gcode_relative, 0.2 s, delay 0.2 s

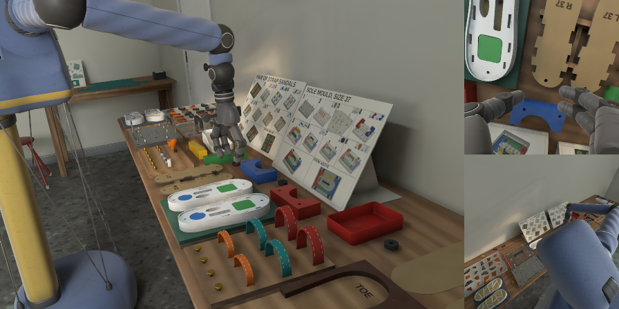R 514 -785 69, 1 -1 -100, 1 100 -1, 61, tips 0 -42 168, 15 40 169, -15 41 170. Base. Camera -34 -1858 474, 43 84 -32, 87 -48 -9

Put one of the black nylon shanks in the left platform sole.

G91 G1 X19.6 Y43.5 Z0.4 A0.0 B-0.1 C1.7 S60.4
